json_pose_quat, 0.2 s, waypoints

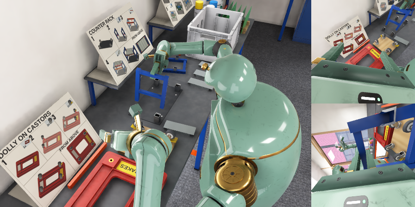R 426 -377 297, 14 98 -13, 9 -15 -98, 18. L 412 182 461, 54 -65 -54, -84 -43 -33, 110. Base. Camera 220 740 1074, 13 -75 -64, -98 -18 1
{"right": {"position": [0.426, -0.377, 0.297], "rotation": [0.653, -0.752, 0.011, -0.085], "gripper": 0.018}, "left": {"position": [0.412, 0.182, 0.461], "rotation": [0.111, 0.704, -0.523, 0.467], "gripper": 0.110}, "base": [0.000, 0.000, 0.000]}

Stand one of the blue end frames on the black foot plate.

{"right": {"position": [0.461, -0.394, 0.287], "rotation": [0.693, -0.710, 0.081, -0.092], "gripper": 0.000}, "base": [0.000, 0.001, 0.000]}
